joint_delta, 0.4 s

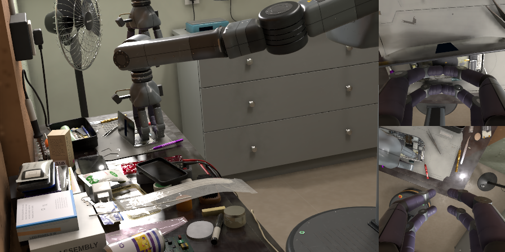R joints 77 52 -70 101 84 -101 114, 664 -253 184, 0 0 -100, 40 -92 0, 24, tips 22 -22 176, 22 22 176, -22 22 176, -22 -22 176. L joints 74 5 -82 42 -104 84 -53, 712 -53 0, -4 -1 -100, 1 -100 1, 0, tips 22 9 155, 22 -6 155, -22 -7 156, -22 8 156. Torso joints 556. Camera 992 1533 564, -23 -92 -32, -96 27 -8

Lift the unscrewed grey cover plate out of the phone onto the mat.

R500500500499500500500501t500499500i500500500m500500500r500500500 L499499500497500500498500t500497498i500504498m500506497r500494497
